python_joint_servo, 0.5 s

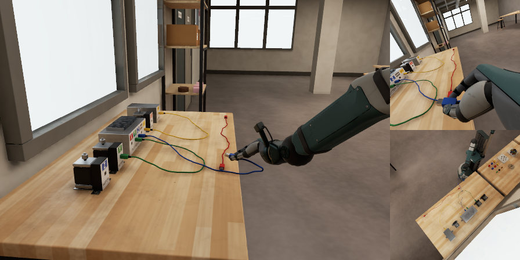R joints -35 26 106 -18 71, 602 420 98, 22 84 -50, 97 -25 0, 5, tips 16 33 125, 16 60 125, 7 45 64. Torso joints 476. Base. Camera -262 362 439, 94 20 -29, 21 -98 1
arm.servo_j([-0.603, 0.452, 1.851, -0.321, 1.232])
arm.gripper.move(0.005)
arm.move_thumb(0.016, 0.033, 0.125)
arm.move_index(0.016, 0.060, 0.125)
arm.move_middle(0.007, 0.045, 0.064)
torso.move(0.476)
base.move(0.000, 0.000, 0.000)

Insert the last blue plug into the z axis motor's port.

arm.servo_j([-0.604, 0.454, 1.851, -0.322, 1.233])
arm.gripper.move(0.000)
arm.move_thumb(0.016, 0.040, 0.123)
arm.move_index(0.017, 0.053, 0.123)
arm.move_middle(0.007, 0.045, 0.065)
base.move(-0.003, 0.000, 0.118)
